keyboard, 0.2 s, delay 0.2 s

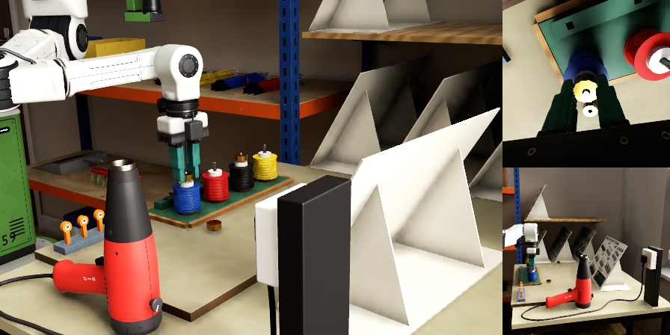R -145 373 1248, 0 100 0, 73 0 69, 26. Base. Camera 484, -1 28 96, 100 3 0

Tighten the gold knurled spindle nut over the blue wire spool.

> e24 x26
